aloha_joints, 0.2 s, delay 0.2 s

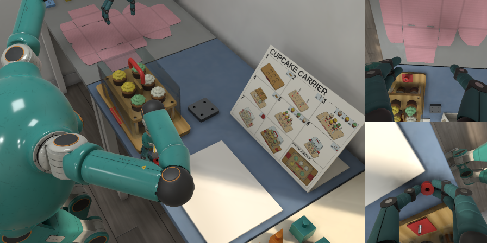R joints 107 87 -75 140 96 -81 -74, 355 -218 21, 0 1 -100, -88 47 0, 20, tips 0 -18 145, 12 19 146, -12 20 146. L joints 130 89 -84 83 -73 104 24, 525 399 202, 0 0 -100, 100 0 0, 99, tips 0 59 145, 12 -58 146, -12 -57 147. Torso joints 379. Base. Camera 27 -941 1044, 35 59 -73, 86 -52 -1
[2.269, 1.546, -1.461, 1.443, -1.269, 1.821, 0.425, 0.79, 0.000, 0.059, 0.145, 0.012, -0.058, 0.146, -0.012, -0.057, 0.147, 1.867, 1.524, -1.317, 2.447, 1.678, -1.408, -1.298, 0.16, 0.000, -0.018, 0.145, 0.012, 0.019, 0.146, -0.012, 0.020, 0.146, 0.379, 0.000, 0.000, 0.000]

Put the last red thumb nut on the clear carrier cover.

[2.237, 1.581, -1.454, 1.609, -1.248, 1.758, 0.544, 0.79, 0.000, 0.059, 0.145, 0.012, -0.058, 0.146, -0.012, -0.057, 0.146, 1.951, 1.505, -1.250, 2.400, 1.798, -1.491, -1.361, 0.04, 0.000, -0.006, 0.141, 0.012, 0.010, 0.143, -0.012, 0.009, 0.143, 0.379, 0.000, 0.000, 0.000]
